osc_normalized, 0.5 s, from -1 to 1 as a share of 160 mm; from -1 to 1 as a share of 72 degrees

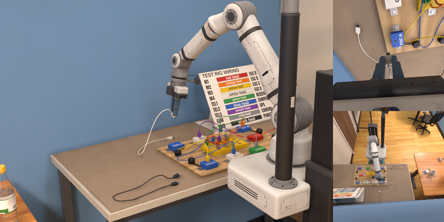R 592 177 987, 1 19 -98, -100 3 -1, 14. Base. Camera -1082 1056 1576, 85 -43 -29, -46 -89 -3

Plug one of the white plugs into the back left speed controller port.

[-0.128, 0.022, -0.344, 0.283, 0.006, 0.066, 1.00, 0.000, 0.000, 0.000]
